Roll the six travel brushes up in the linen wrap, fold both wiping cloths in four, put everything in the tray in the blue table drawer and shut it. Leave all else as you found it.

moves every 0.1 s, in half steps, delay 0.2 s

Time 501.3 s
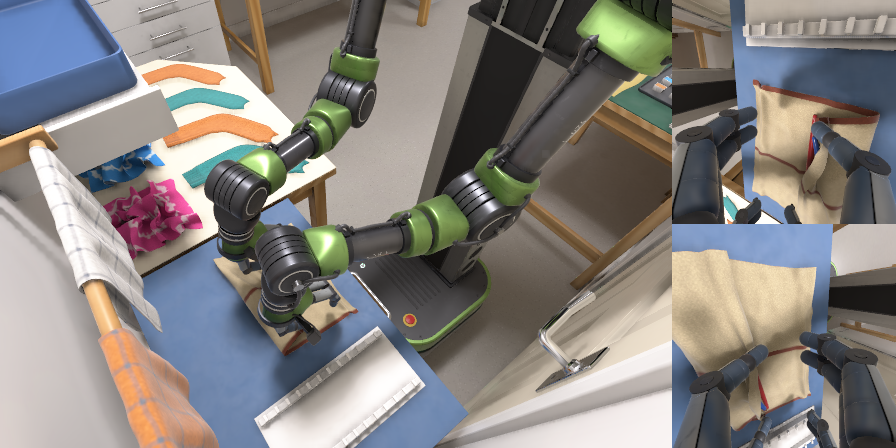C556 R464670349533591523574459553033t500475646i512525647m488525646e503627419 L485672319534591524426542447060t500539646i512463647m488463647e557628348

R493494537493500510500m500496500 L485490504
R494496535493500510500t500503499i500498499m500498500 L485490504
R494496535492500511500t500509497i500493498m500493498 L484492506
R496498537491500513500t500502500i500499500m500499500 L483494507
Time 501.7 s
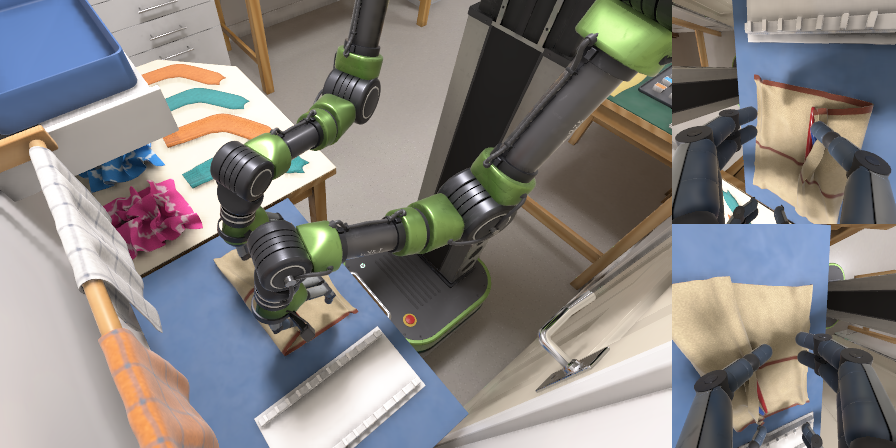C556 R462669355528594520576465555025t500479645i512520647m488521646e506629424 L482670319535591524426542447060t500539646i512463647m488463647e555628347

R498500538490500515500t500504499i500496499m500497499 L480496508
R501504537487500518500t500495502i500503501m500502501 L477496508
R504508535486500520500t500496501i500502501 L474500509
R508510533485500521500 L473504510
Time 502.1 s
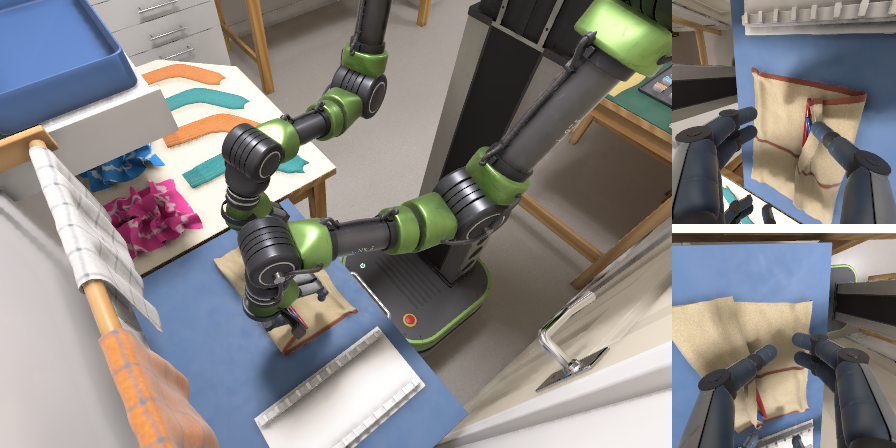C556 R461668361521597515579475556017t500483644i512517646m488518646e510632432 L479669320535591524426542447060t500539646i512463647m488463647e552626347

R510510531487500522500 L473506510
R511510530486500520500 L476504510
R507508525488500516500 L481504509
R507506517492500511500 L487502505
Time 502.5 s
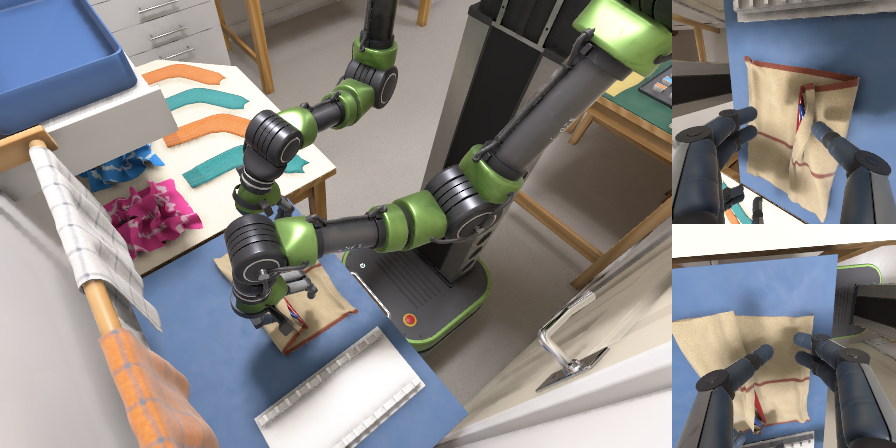C556 R461670367508600506581490558022t500480645i512519647m488519646e518634443 L474670322535591524426542447060t500539646i512463647m488463647e548625346

hold
R502502504 L497500500
hold
hold
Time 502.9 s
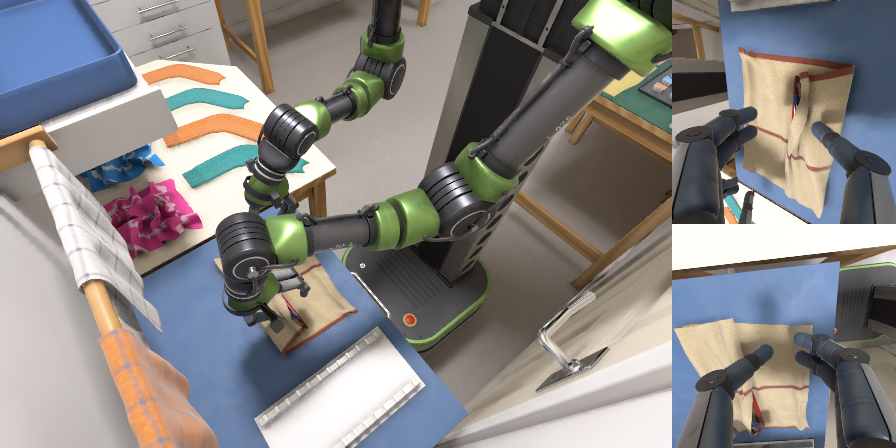C556 R462672370500600500581500558023t500480645i512519647m488519646e523634451 L471670323535591524426542447060t500539646i512463647m488463647e546624346

hold
L509498501499500502500t500496500i500504500m500504500
R504500501 L516496502497500505500t500488500i500512500m500512500
R506500502 L526496501494500508500t500488500i500512500m500512500
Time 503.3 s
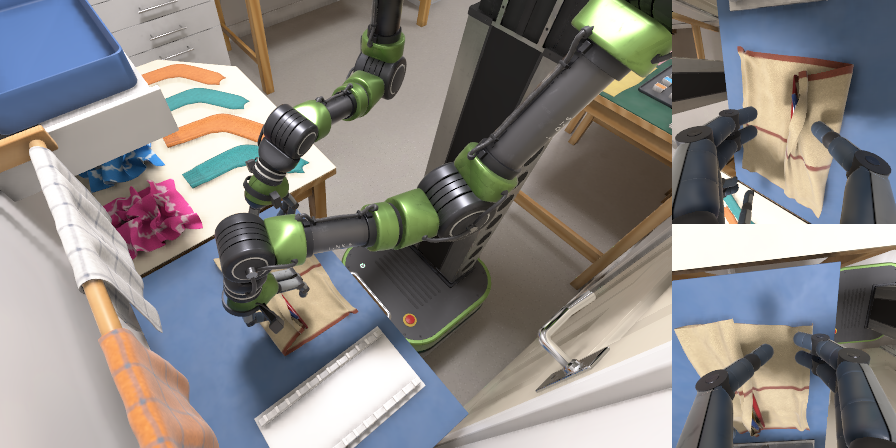C556 R462672370500600500581500558023t500480645i512519647m488519646e523634451 L471670323534591524426542447059t500539646i512463647m488463647e546624346

R506500502 L530494502493500510500t500487500i500512500m500512500
R506500502 L538494502492500511500t500494500i500504500m500504500
R508502503 L540494502491500513500t500494498i500504499m500505499
R508502503 L543496501490500515500t500496500i500503500m500504500
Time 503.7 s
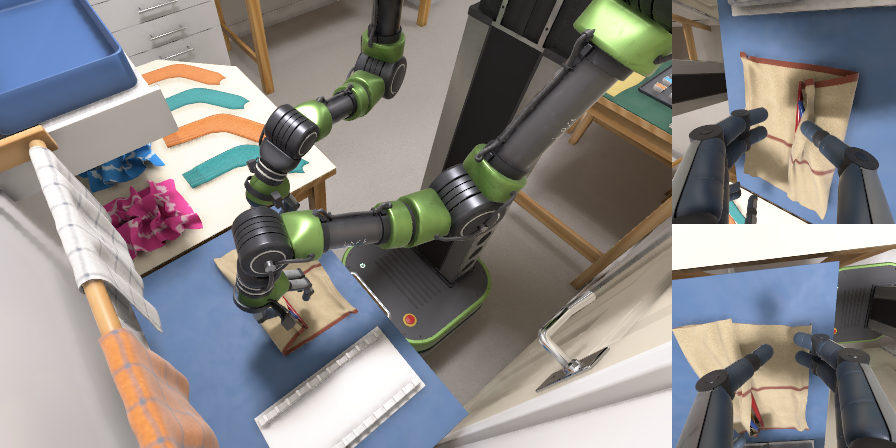C556 R462672370500600500581500558023t500480645i512519647m488519646e523634451 L475670323530593521424537446033t500526646i512476647m488476647e551626348

R508502503 L543496501490500515500t500495500i500505500m500505500
R509502501 L544498504491500513500m500504500
R509504501 L543500506491500513500t500496499i500503499m500504499
R508504503 L543504506491500513500t500490497i500508498m500508498
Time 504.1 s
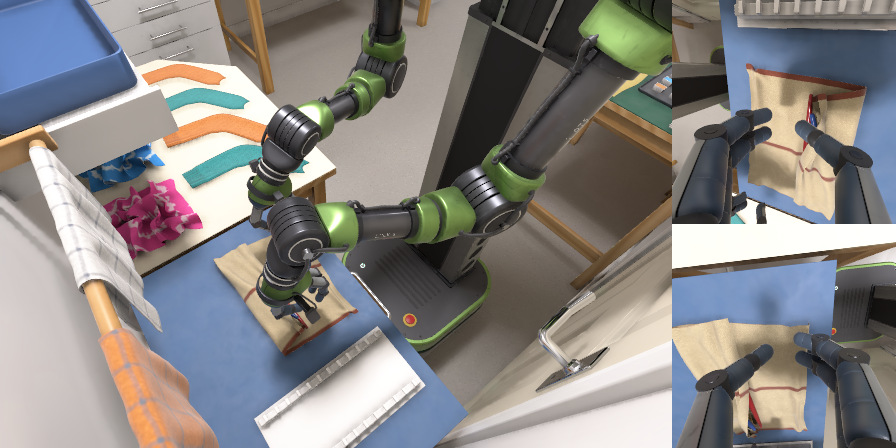C556 R463672370500600500581500558023t500480645i512519647m488519646e523634452 L482669323521597515421526444024t500520646i512480647m488480647e562630352

R508504503 L543506506490500515500t500501500i500501500m500501500
R508504503 L541510507490500515500t500503501m500499501
R509506501 L542512510490500515500
R508508503 L539514511490500515500
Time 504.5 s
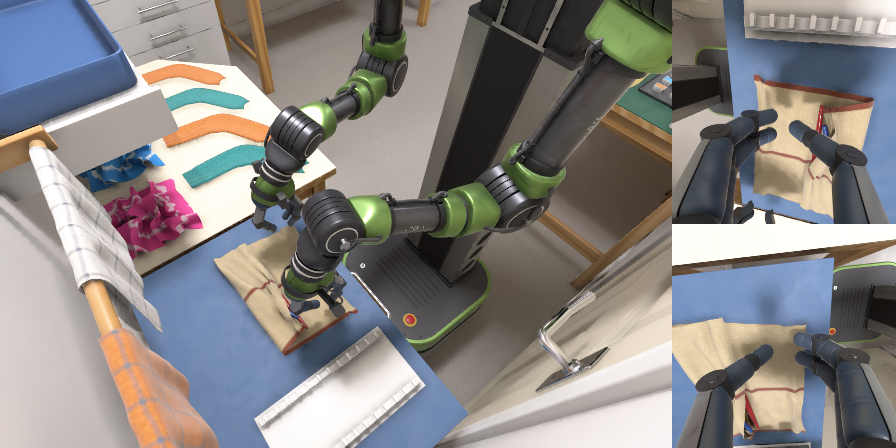C556 R465673371500600500581500558023t500480645i512519647m488519646e524634453 L489670324513599509420515443014t500516644i512484646m488485646e574633356

R508508503 L537516509491500513500m500499500
R508512503 L533522509492500511500
R508518503 L529526508493500510500
R506524502 L521530505495500507500
